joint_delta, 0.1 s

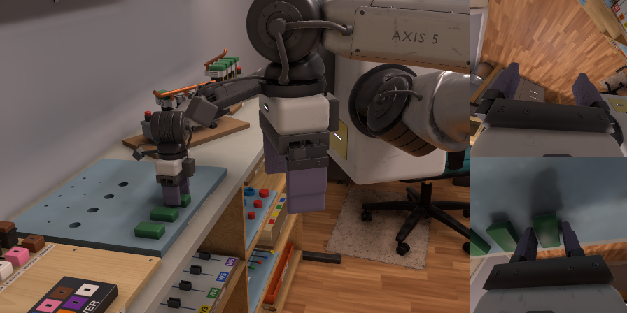R joints 57 45 -70 124 -112 99 99, 406 -175 944, 0 0 -100, -44 -90 0, 45. L joints 31 113 -10 128 120 -95 30, 283 440 1239, 0 0 -100, 0 -100 0, 94. Torso joints 531. Base. Camera 417 944 1476, -13 -92 -37, -99 16 -5

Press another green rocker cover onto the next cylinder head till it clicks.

R493500496496490493496500
